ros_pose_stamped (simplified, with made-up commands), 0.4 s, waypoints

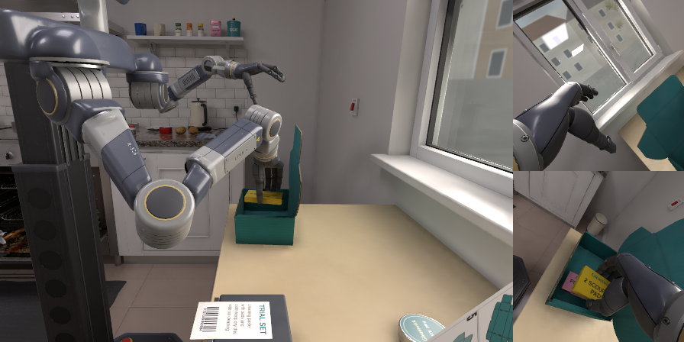R 447 -15 949, 0 0 -100, 18 98 0, 51, tips 15 13 124, 21 78 125, 4 78 125, -13 79 122, -28 87 110. L 468 252 1224, 58 -27 -77, -69 32 -64, 96, tips 15 12 123, 21 -106 124, 4 -107 125, -13 -107 121, -28 -101 104. Base. Camera 422 -814 1231, 1 97 -26, 100 -1 1
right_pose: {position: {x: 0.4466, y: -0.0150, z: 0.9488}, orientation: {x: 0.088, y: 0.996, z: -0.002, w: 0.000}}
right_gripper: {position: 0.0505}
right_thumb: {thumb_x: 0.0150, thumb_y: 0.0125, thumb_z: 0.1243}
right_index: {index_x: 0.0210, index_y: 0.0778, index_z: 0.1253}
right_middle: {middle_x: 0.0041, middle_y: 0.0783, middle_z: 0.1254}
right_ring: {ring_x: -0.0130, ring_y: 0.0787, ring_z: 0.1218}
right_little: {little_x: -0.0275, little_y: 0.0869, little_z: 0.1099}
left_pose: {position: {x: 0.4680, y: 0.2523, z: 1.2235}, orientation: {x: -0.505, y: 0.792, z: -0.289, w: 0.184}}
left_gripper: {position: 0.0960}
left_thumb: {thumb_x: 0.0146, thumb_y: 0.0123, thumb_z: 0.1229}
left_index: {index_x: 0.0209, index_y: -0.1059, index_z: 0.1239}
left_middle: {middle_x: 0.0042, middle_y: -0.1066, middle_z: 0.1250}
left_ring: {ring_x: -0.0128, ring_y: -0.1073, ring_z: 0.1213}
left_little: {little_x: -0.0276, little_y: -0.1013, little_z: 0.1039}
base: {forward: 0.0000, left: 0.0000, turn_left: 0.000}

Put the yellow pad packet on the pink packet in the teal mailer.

right_pose: {position: {x: 0.4538, y: 0.0088, z: 0.8871}, orientation: {x: 0.037, y: 0.999, z: 0.000, w: -0.001}}
right_gripper: {position: 0.0360}
right_thumb: {thumb_x: 0.0168, thumb_y: 0.0535, thumb_z: 0.1123}
right_index: {index_x: 0.0200, index_y: 0.0547, index_z: 0.1202}
right_middle: {middle_x: 0.0039, middle_y: 0.0641, middle_z: 0.1220}
right_ring: {ring_x: -0.0128, ring_y: 0.0734, ring_z: 0.1213}
right_little: {little_x: -0.0278, little_y: 0.0881, little_z: 0.1096}
left_pose: {position: {x: 0.4679, y: 0.2529, z: 1.2234}, orientation: {x: -0.505, y: 0.792, z: -0.290, w: 0.184}}
left_thumb: {thumb_x: 0.0146, thumb_y: 0.0125, thumb_z: 0.1229}
left_index: {index_x: 0.0209, index_y: -0.1060, index_z: 0.1238}
left_middle: {middle_x: 0.0040, middle_y: -0.1066, middle_z: 0.1249}
left_little: {little_x: -0.0283, little_y: -0.1045, little_z: 0.1019}
base: {forward: 0.0002, left: 0.0000, turn_left: 0.000}
